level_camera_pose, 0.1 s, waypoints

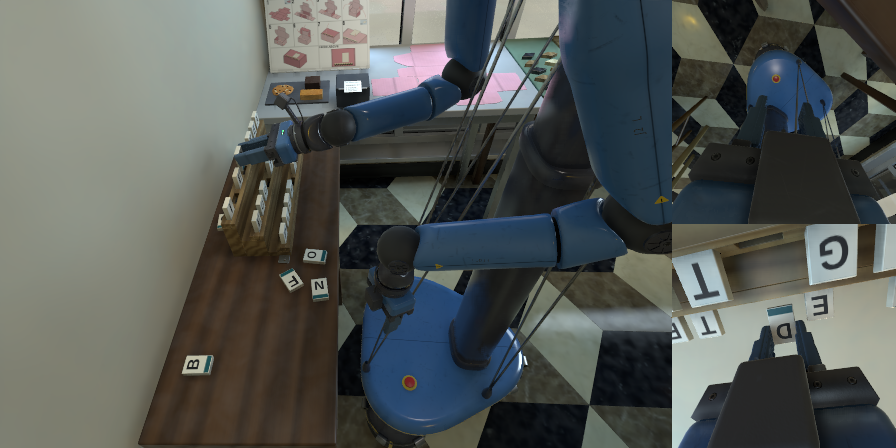R -233 484 674, -97 26 1, -1 0 -100, 31. L 64 685 372, -7 100 2, -40 -4 92, 44. Base. Camera 1489, -4 73 68, 100 5 0
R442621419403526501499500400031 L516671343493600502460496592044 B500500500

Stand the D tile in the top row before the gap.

R442621419403526501499500400016 L516671343492600501460496592044
